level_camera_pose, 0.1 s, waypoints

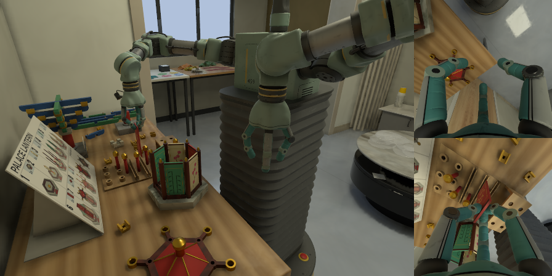R -292 351 898, 0 100 0, 88 0 47, 0, tips 0 -11 145, 5 4 145, -5 4 145. L 140 292 513, 0 100 0, 96 0 28, 62, tips 0 39 147, 33 -20 147, -34 -19 147. Base. Camera 532, -1 41 91, 100 2 0
R427588475500600500588500547000t500500500i500500500m500500500 L535573378500600500596500528062t500500500i500500500m500500500 B500500500

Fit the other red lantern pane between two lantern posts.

R427578474500600500588500548037t500528480i469481469m532480467 L535573378500600500596500529062
